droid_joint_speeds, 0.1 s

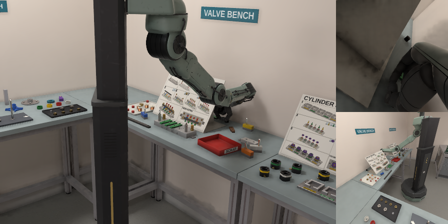R joints -43 48 41 46 -79 -91, 477 583 14, -1 20 -98, -59 79 16, 0, tips 22 47 128, 25 63 130, 8 52 83, -13 50 73. Torso joints 601. Base. Camera -63 -1244 666, 12 94 -31, 99 -12 3

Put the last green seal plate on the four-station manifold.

[-0.13, 0.07, -0.22, 0.17, 0.23, -0.22, 1.00, 0.000, 0.000, 0.000, 0.000, 0.000, 0.000, 0.000, 0.000, 0.000, 0.000, 0.000, 0.000, 0.000, 0.000, 0.000, 0.00]
